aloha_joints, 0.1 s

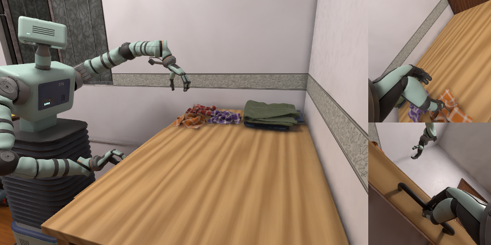R joints 48 42 -72 95 -49 -87 145, 595 -123 709, 94 9 -34, 34 3 94, 0, tips 13 35 103, 18 42 104, 3 39 102. L joints 127 46 -101 57 121 -63 43, 752 128 973, 0 -1 -100, -98 21 0, 52, tips 12 -7 104, 17 -72 105, 3 -71 105. Torso joints 116. Base. Camera 1120 -869 1160, -32 90 -31, 95 32 -4
[2.209, 0.806, -1.767, 0.996, 2.108, -1.107, 0.758, 0.65, 0.012, -0.007, 0.104, 0.017, -0.072, 0.105, 0.003, -0.071, 0.105, 0.841, 0.725, -1.257, 1.657, -0.856, -1.515, 2.537, 0.00, 0.013, 0.035, 0.103, 0.018, 0.042, 0.104, 0.003, 0.039, 0.102, 0.116, 0.000, 0.000, 0.000]

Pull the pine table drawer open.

[2.210, 0.810, -1.769, 1.004, 2.105, -1.105, 0.763, 0.65, 0.012, -0.007, 0.104, 0.017, -0.072, 0.105, 0.003, -0.072, 0.105, 0.798, 0.744, -1.267, 1.739, -0.861, -1.557, 2.508, 0.00, 0.018, 0.062, 0.089, 0.016, 0.026, 0.095, 0.003, 0.038, 0.101, 0.116, 0.000, 0.000, 0.000]
